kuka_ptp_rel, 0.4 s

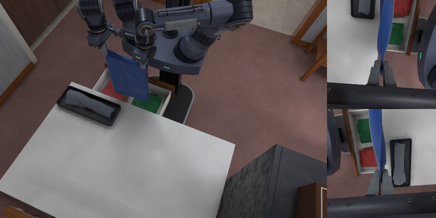R joints -14 8 8 102 -17 77 -63, 379 -157 1174, 0 5 -100, 100 -1 0, 4. L joints 0 30 53 94 -34 83 -30, 380 17 1173, 0 -5 -100, -100 1 0, 6. Torso joints 590. Base. Camera 938 281 1940, -45 -13 -88, -36 93 5

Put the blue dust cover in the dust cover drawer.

R: PTP_REL {A1 -0.20, A2 0.10, A3 0.12, A4 -0.04, A5 -0.07, A6 0.06, A7 0.33}
R: GRIP(6.0)
L: PTP_REL {A1 0.35, A2 -0.24, A3 0.10, A4 0.19, A5 0.13, A6 -0.12, A7 -0.23}
L: GRIP(7.2)
SET_base({forward -18.1, left -29.2, turn_left 0.01})
